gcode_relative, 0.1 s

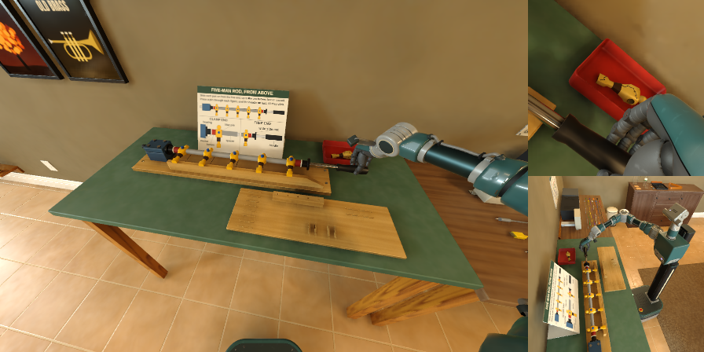R 648 -359 73, 0 1 -100, 99 -15 0, 26, tips 15 25 124, 21 65 125, 4 66 125, -12 66 122, -28 61 110. Base. Head 0 44. Camera 136 -5 529, 72 0 -70, 0 -100 0

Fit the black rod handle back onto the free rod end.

G91 G1 X2.0 Y8.0 Z0.0 A0.0 B0.0 C0.0 S10.0
M100 (thumb) 2.0 12.0 -7.0
M100 (index) 0.0 -6.0 -3.0
M100 (middle) 1.0 -3.0 -2.0
M100 (ring) -0.2 -1.2 -0.2
